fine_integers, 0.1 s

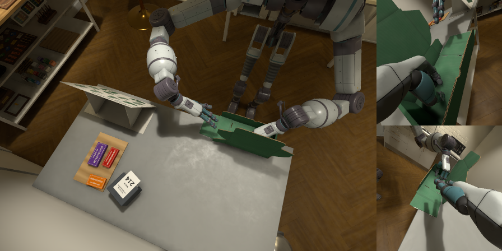R 681 -284 963, 1 5 -100, 8 100 5, 35, tips 81 122 96, 37 174 122, 6 179 136. L 644 70 872, -1 1 -100, -70 71 1, 22, tips 21 -36 153, 30 -77 153, 6 -80 154. Base. Camera 1076 -120 1893, -34 -18 -93, -36 93 -5
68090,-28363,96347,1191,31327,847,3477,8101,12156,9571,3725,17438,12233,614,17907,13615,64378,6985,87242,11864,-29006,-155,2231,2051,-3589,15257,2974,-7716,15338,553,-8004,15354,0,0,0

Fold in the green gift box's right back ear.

68254,-28397,96248,1184,31336,843,3566,7361,12682,9270,3713,17677,11990,604,18919,12579,64488,6854,86354,11846,-29055,4,756,2150,-4188,15157,2978,-7751,15334,550,-8032,15395,-1,-2,-2
